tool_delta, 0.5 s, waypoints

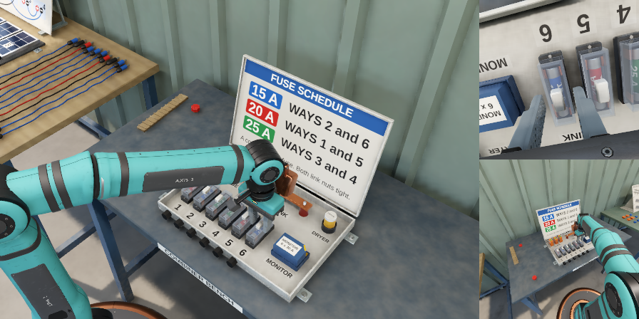R 42 977 760, 0 100 0, -76 0 65, 34. Camera 1032, -1 70 71, 100 1 0

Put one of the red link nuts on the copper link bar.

R509538470500500496500
